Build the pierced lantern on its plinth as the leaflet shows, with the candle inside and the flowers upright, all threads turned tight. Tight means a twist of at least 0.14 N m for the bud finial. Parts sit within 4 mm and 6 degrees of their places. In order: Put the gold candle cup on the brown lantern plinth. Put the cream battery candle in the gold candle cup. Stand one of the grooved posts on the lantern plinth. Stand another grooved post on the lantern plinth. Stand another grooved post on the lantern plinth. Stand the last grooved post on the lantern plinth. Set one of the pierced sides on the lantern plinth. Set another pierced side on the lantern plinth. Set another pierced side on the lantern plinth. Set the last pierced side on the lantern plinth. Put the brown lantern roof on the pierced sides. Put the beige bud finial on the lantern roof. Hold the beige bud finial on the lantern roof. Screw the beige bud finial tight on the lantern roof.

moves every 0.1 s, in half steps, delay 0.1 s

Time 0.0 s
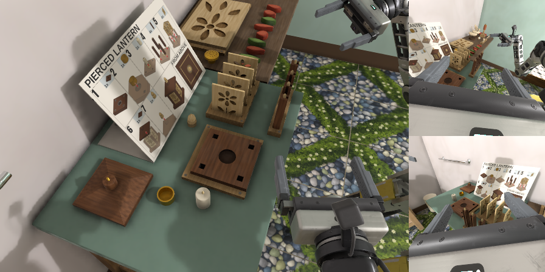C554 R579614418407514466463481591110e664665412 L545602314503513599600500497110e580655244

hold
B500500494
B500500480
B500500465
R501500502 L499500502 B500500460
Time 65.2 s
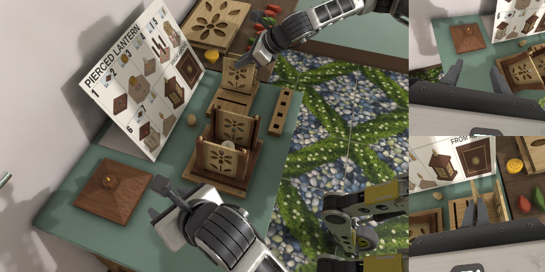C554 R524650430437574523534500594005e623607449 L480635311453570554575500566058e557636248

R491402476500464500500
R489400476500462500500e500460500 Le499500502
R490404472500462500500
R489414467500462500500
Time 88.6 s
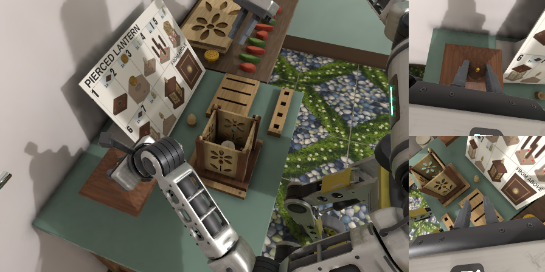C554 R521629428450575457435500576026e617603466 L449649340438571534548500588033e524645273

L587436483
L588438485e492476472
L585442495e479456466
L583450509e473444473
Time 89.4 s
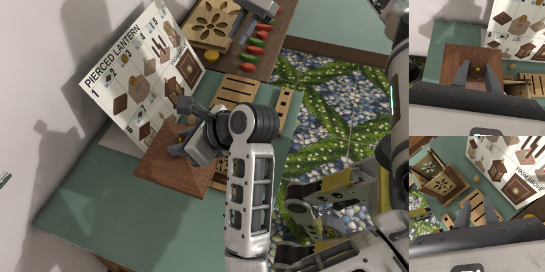C554 R521629428450576457435500576026e617603466 L487626342438570534548500588033e518630265

L574494579e466438575
L572496580500500500500e472438584
L564504565e482444572
L551514545e491460550
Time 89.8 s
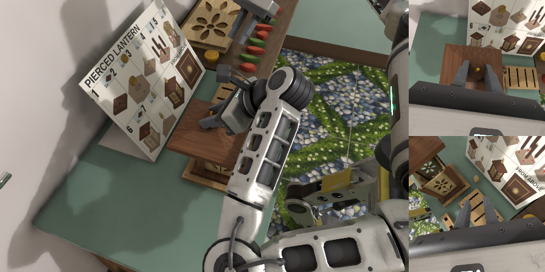C554 R521629428450576457435500576026e617603466 L503625359438571534548500588033e510617280

L536518526e497476530
L524516511e498484514
L511510504e499492504
Le500498500
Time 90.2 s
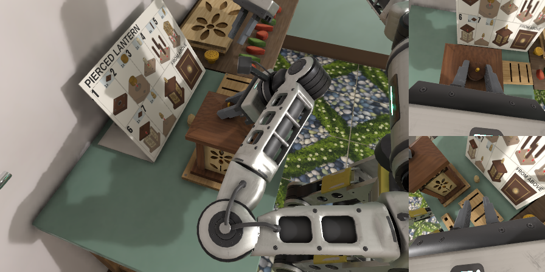C554 R521629428450576457435500576026e617603466 L511629366438571534548500588033e509611288

hold
hold
hold
L502500501e498490499
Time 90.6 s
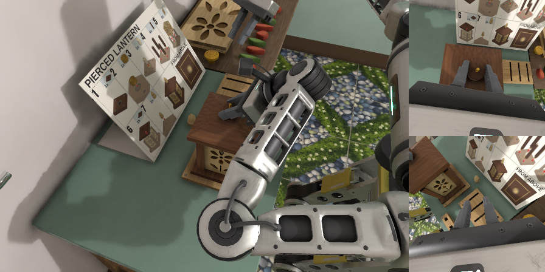C554 R521629428450575457435500576026e617603466 L512630366438571534548500588033e509611288

L502502501e499486498
L501506498e499488496
L501512498e501490498
L500516500e499492496
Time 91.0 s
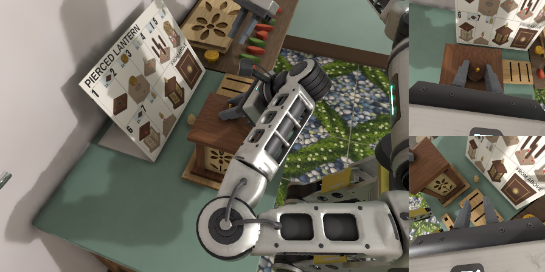C554 R521629428450575457435500576026e617603466 L512631366438571534548500588033e509609287

L500512500e501490498
L501510498e501488498
L501506498498500499500e499486498
Le499490498
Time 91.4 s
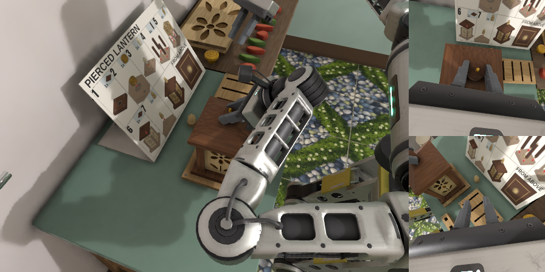C554 R521629428450575457435500576026e617604466 L512634366438571534548500588033e508607286

hold
hold
hold
L500506500498500499521
